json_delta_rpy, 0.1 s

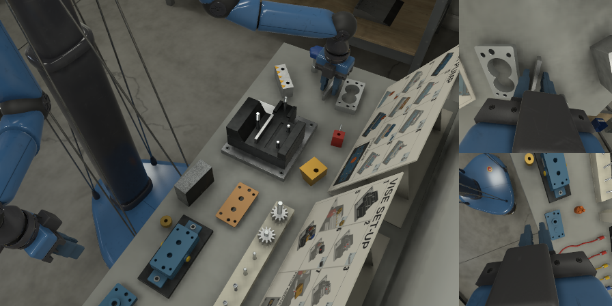R 336 -347 164, 17 31 -93, 99 -3 17, 16. L 461 469 22, 0 -1 -100, -100 -8 0, 25. Base. Camera 838 -377 973, -40 41 -82, 77 63 -6

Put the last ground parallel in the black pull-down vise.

{"left": {"grip": 0.00}}
